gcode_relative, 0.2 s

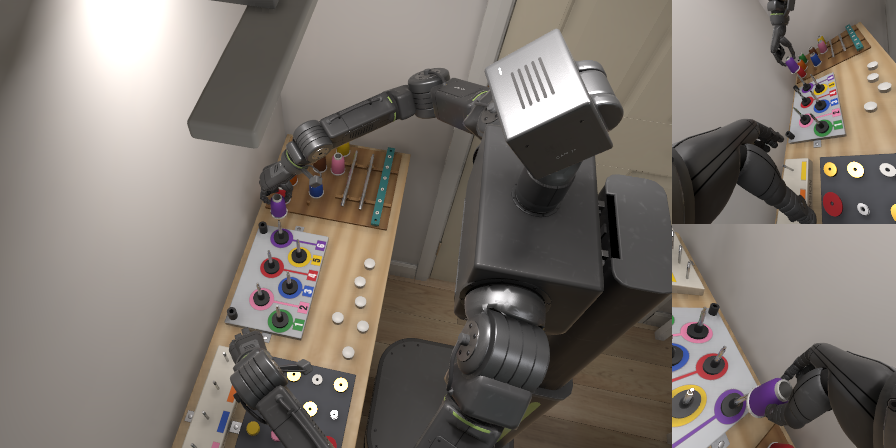R 536 -211 164, 0 -1 -100, 92 39 -1, 19, tips 13 17 104, 12 59 105, 6 38 52, -9 36 47, -18 35 43. L 452 188 196, 0 0 -100, -57 82 0, 81, tips 13 10 103, 18 -89 104, 3 -89 105, -11 -90 102, -24 -88 86. Base. Camera 236 504 1201, 12 -54 -83, -98 -21 0

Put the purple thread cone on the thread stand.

T1 G91 G1 X-0.1 Y5.0 Z-0.3 A-0.1 B0.0 C0.4 S3.7
